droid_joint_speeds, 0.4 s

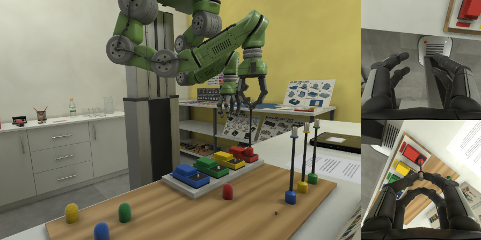R joints -31 -24 83 57 111 158 113, 410 3 986, 1 0 -100, 87 50 0, 5, tips 18 -10 146, 18 11 146, -18 6 145, -18 -4 145. L joints -8 -66 52 123 54 -141 150, 221 180 916, 0 0 -100, -4 -100 0, 49, tips 18 33 147, 18 -32 147, -18 -32 147, -18 32 147. Torso joints 754. Base. Camera 727 -676 1057, -68 71 -17, 72 69 -3

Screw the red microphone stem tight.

[-0.06, -0.12, 0.03, 0.13, -0.18, 0.19, 1.97, 1.00, 0.000, 0.000, 0.000, 0.000, 0.000, 0.000, 0.000, 0.000, 0.000, 0.000, 0.000, 0.000, 0.00, -0.02, 0.04, 0.00, 0.03, -0.03, 0.03, 0.61, 0.000, 0.000, 0.000, 0.000, 0.000, 0.000, 0.000, 0.000, 0.000, 0.000, 0.000, 0.000, -0.009, 0.000, 0.000, 0.000]
